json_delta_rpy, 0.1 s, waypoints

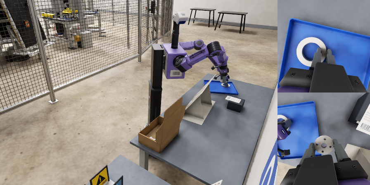R 498 -170 941, 20 -3 -98, -16 -99 0, 57. L 634 -7 801, 40 -8 -91, -20 -98 0, 17. Base. Camera -401 -1825 1733, 6 88 -47, 100 -6 0

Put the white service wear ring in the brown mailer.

{"right": {"position": {"x": 0.1, "y": -0.2, "z": 0.5}, "rotation": {"roll": 0.1, "pitch": 0.2, "yaw": -0.6}, "grip": 0.50}, "left": {"position": {"x": -0.1, "y": -0.3, "z": 34.6}, "rotation": {"roll": -0.1, "pitch": 0.8, "yaw": -0.2}, "grip": 0.00}, "base": {"forward": 0.3, "left": 0.0, "turn_left": 0.0}}
